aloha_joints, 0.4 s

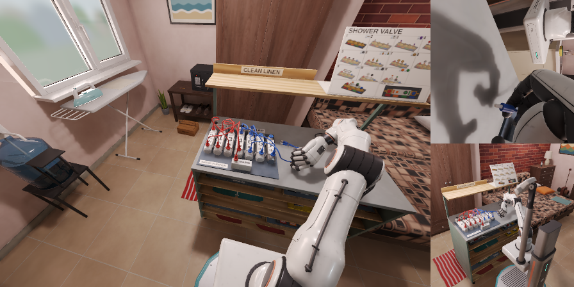R joints 25 56 54 -25 139 99, 656 -127 894, 29 61 -73, -95 25 -17, 21, tips 23 35 156, 24 94 156, 9 62 104, -14 57 93, -30 56 84. Torso joints 470. Base. Head 14 43. Camera 23 174 1541, 71 17 -69, 23 -97 0
[0.436, 0.975, 0.939, -0.444, 2.418, 1.725, 0.15, 0.023, 0.035, 0.156, 0.024, 0.094, 0.156, 0.009, 0.062, 0.104, -0.014, 0.057, 0.093, -0.030, 0.056, 0.084, 0.470, 0.000, 0.000, 0.000, 0.236, 0.757]

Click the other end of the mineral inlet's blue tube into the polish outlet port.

[0.401, 0.847, 1.106, -0.402, 2.177, 1.736, 0.08, 0.024, 0.041, 0.154, 0.024, 0.093, 0.156, 0.009, 0.061, 0.104, -0.014, 0.057, 0.093, -0.030, 0.056, 0.084, 0.470, 0.000, 0.000, 0.000, 0.236, 0.757]
